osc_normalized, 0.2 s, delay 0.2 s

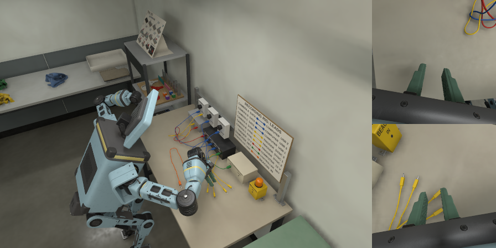R 518 -363 110, 29 -49 -82, -82 -57 5, 25. L 384 380 146, 33 -9 -94, -25 -97 0, 31. Base. Camera 17 -1162 1310, 31 71 -63, 90 -43 -4

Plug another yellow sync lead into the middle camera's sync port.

[0.062, 0.004, -0.035, -0.033, -0.042, -0.216, 0.54, 0.000, 0.000, 0.000, 0.000, 0.000, 0.000, 0.44, 0.000, 0.000, 0.000]
